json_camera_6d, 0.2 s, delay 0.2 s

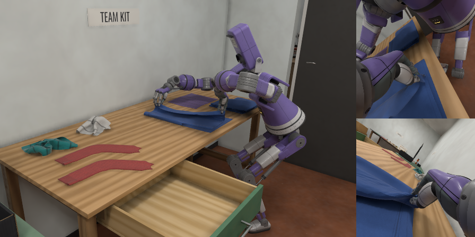R -128 -92 2053, -29 95 -6, -49 -20 -85, 1, tips 16 32 124, 22 48 125, 2 47 125, -13 47 122. L 271 -44 1899, -9 96 27, -45 20 -87, 0, tips 15 -43 124, 20 -56 126, 4 -54 124, -13 -50 121. Base. Camera 1491, 3 -94 -35
{"right": {"position": [-0.128, -0.092, 2.053], "rotation": [0.821, 0.220, -0.527, -0.490, -0.202, -0.848], "gripper": 0.001, "thumb": [0.016, 0.032, 0.124], "index": [0.022, 0.048, 0.125], "middle": [0.002, 0.047, 0.125], "ring": [-0.013, 0.047, 0.122]}, "left": {"position": [0.271, -0.044, 1.899], "rotation": [0.888, 0.203, -0.413, -0.450, 0.200, -0.870], "gripper": 0.000, "thumb": [0.015, -0.043, 0.124], "index": [0.020, -0.056, 0.126], "middle": [0.004, -0.054, 0.124], "ring": [-0.013, -0.050, 0.121]}, "base": [0.000, 0.000, 0.000]}

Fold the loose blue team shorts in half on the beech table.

{"right": {"position": [-0.125, -0.075, 2.066], "rotation": [0.821, 0.217, -0.527, -0.482, -0.229, -0.846], "gripper": 0.000, "thumb": [0.019, 0.066, 0.109], "index": [0.018, 0.028, 0.114], "middle": [0.005, 0.037, 0.119], "ring": [-0.013, 0.047, 0.122]}, "left": {"position": [0.275, -0.010, 1.919], "rotation": [0.902, 0.204, -0.380, -0.411, 0.144, -0.900], "gripper": 0.000, "thumb": [0.019, -0.075, 0.106], "index": [0.020, -0.034, 0.116], "middle": [0.005, -0.046, 0.121], "ring": [-0.013, -0.050, 0.121]}, "base": [0.000, 0.000, 0.000]}
